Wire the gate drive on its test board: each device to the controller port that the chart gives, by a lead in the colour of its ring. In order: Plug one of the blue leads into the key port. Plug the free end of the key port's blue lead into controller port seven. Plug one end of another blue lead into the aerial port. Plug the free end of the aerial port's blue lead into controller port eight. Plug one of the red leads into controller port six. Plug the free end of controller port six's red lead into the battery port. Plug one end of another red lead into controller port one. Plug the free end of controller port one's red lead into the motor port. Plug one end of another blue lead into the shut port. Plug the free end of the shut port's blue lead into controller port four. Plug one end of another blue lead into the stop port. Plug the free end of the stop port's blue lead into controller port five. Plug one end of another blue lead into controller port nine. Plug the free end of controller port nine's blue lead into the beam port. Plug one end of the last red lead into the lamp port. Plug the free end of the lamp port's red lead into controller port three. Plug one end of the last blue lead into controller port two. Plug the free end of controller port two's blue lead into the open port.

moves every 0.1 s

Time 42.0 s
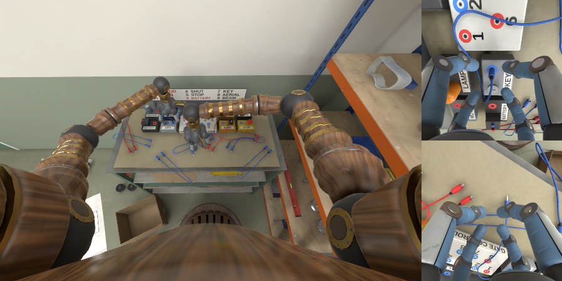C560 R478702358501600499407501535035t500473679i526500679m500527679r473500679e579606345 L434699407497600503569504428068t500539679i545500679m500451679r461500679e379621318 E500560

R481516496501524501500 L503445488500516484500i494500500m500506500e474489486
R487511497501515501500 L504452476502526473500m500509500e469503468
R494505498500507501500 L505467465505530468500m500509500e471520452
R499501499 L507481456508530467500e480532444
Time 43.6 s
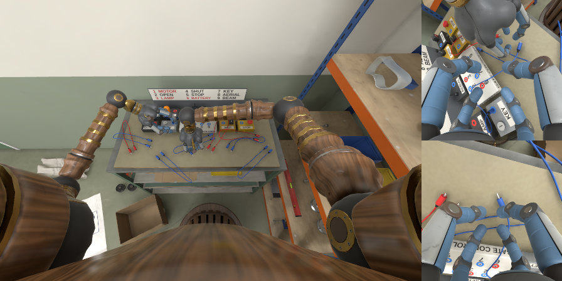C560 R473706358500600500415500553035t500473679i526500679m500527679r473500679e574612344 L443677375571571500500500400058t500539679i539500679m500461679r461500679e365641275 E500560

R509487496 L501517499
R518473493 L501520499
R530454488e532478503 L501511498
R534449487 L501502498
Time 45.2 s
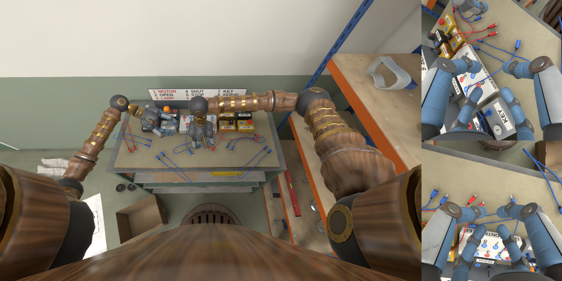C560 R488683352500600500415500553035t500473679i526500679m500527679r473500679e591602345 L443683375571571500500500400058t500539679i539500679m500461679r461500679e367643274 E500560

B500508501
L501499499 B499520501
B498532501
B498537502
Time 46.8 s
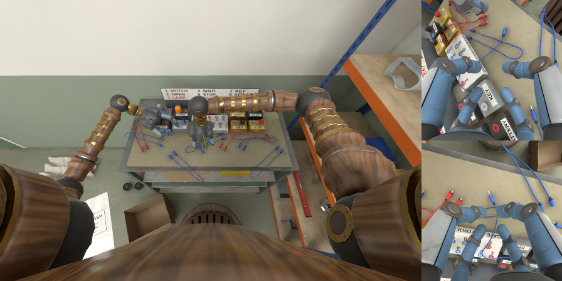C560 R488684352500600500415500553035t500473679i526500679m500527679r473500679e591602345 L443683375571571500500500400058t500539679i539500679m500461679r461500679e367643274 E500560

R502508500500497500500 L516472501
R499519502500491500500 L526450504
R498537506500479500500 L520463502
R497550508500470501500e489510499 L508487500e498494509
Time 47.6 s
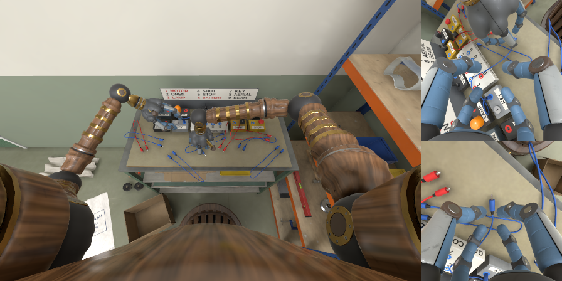C560 R486706356500600500401500514035t500473679i526500679m500527679r473500679e586607344 L450669376571571500500500400058t500539679i539500679m500461679r461500679e365639280 E500560

R502499499
hold
hold
hold
R500499499 L500499499
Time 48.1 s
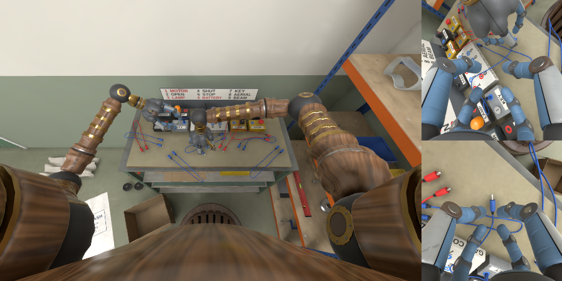C560 R486706356499600500401499515035t500473679i526500679m500527679r473500679e586607344 L450669376571571500500500400058t500539679i539500679m500461679r461500679e365639280 E500560

R499499500 L500499499
hold
hold
hold
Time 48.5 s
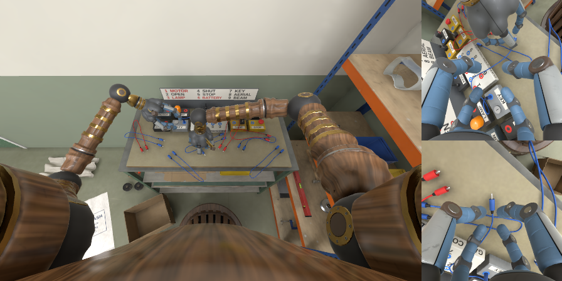C560 R486706356499600500401499515035t500473679i526500679m500527679r473500679e586607344 L450669376571571500500500400058t500539679i539500679m500461679r461500679e365639280 E500560

R503503496 L525514499
R505508492 L545526499
R509516488500499500500 L536521498
R512523485 L513506499
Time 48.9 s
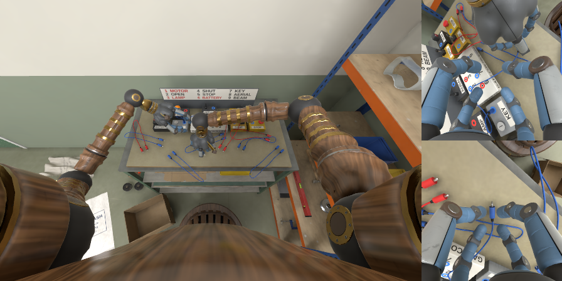C560 R488711353500600500401500514035t500473679i526500679m500527679r473500679e587609342 L462677376571571500500500400058t500539679i539500679m500461679r461500679e371644282 E500560

R509527487500499500500
R505527491e498512495 L500499498
R502519495 Le498496504
R501510499
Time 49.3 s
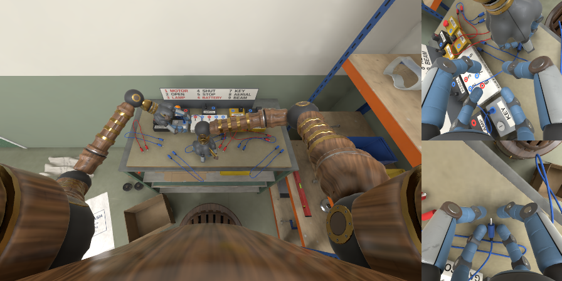C560 R490721350500600500401500513034t500473679i526500679m500527679r473500679e588614340 L462677377571571500500500400058t500539679i539500679m500461679r461500679e371644282 E500560

hold
Rr500501500
Rm499500500
hold
Rt500502500i498500500m499498500r502501500
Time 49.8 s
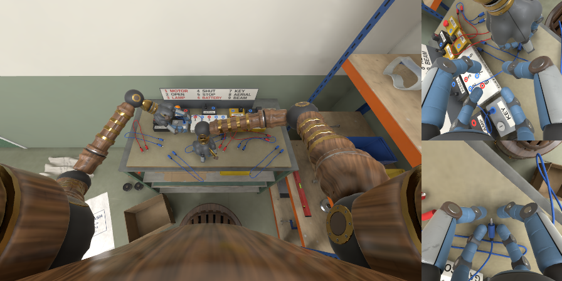C560 R490721350500600500401500513033t500474679i526500679m500526679r473500679e587615340 L462677377571571500500500400058t500539679i539500679m500461679r461500679e371643282 E500560

Rt500508500i492500500m500492500r508500500
R501500499t500504500i497500500m500497500r503500500
Rt500504498i493500497m500493497r507500497
Rt500507496i488500494m500488494r512500494 L501499499
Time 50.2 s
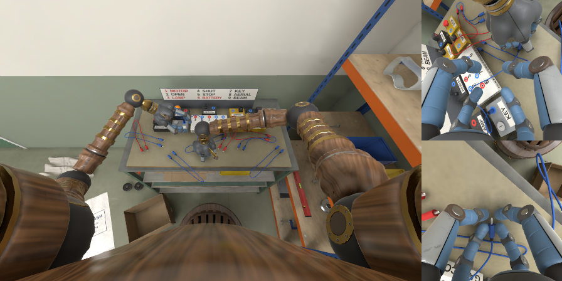C560 R490721350500600500401500513021t500480677i519500677m501521678r479499677e587615340 L462677377571571500500500400058t500539679i539500679m500461679r461500679e371643282 E500560

Rt500509496i486500493m500486493r514500493
Ri490500495
hold
Rt500501499
hold
R501498499
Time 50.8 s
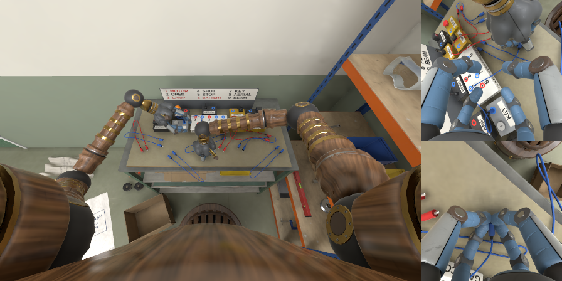C560 R490721350500600500401500513010t500487675i510500673m504516676r484496676e587615340 L462677377571571500500500400058t500539679i539500679m500461679r461500679e371643282 E500560

Rt500499500i499500500m496494497r505504497
R501498499t500494503i507500504m496502501r498504501
hold
R501500499t500499500i501500500m496496498r503504498
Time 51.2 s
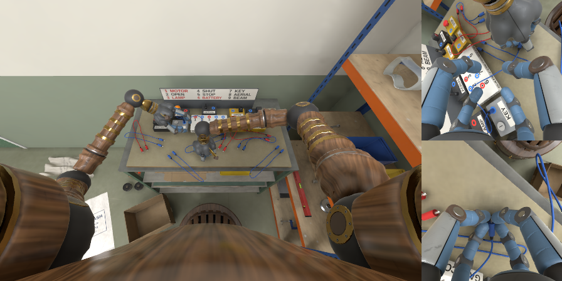C560 R490721350500600500401500513017t500482677i515500676m502518677r481498677e588614340 L462677377571571500500500400058t500539679i539500679m500461679r461500679e371643282 E500560

R501499499t500506497i493500495m498489494r511502494
R501496498i492500495r511502494 L501499498
R501488498501498501500 L500499498
R501470500501491507500i497500499r508504496
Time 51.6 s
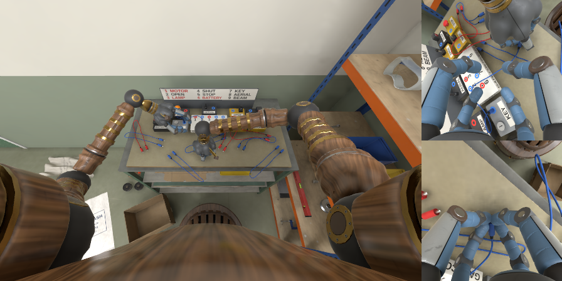C560 R490719350499600500401499512010t500486674i510500673m504516676r484496675e588614340 L462677376571571500500500400058t500539679i539500679m500461679r461500679e371643282 E500560

R501455503502483514500t500495503i506500504m496501501r499504501e538477498
R502455509503477521500t500494503i507500504m496502501r498504501e549476492 L502498498
R501462515505473524500t500496502i505500503m496500500r500504500
R499472520508474523500t500503498i497500498m497493496r507503496
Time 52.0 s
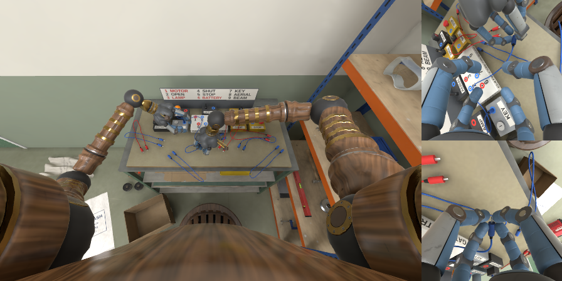C560 R489701354472596501406473480018t500481677i516500676m502519677r481498677e607604337 L462677376571571500500500400058t500539679i539500679m500461679r461500679e370643282 E500560

R497482522509477521500t500506497i491500495m498488494r511502494e529489488
R496488523509480520500m498489494e521491491
R495492525509483518500i495500498
R495496525510485516500t500499500i499500500m497494497r506504497
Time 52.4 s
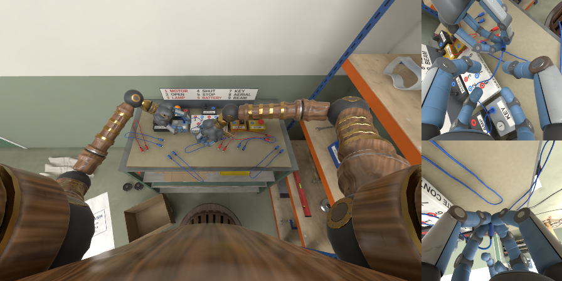C560 R485695364446584500428454448010t500486675i510500673m503516676r484496675e617601332 L461677376571571500500500400058t500539679i539500679m500461679r461500679e370643282 E500560

R496498526510487515500t500494503i507500504m497502501r498504501 L501499499
R497499524510489514500
R497499520508492510500t500499501i502500501m497497499r503504499
R497499514505496506500t500506497i493500496m497490495r510503495
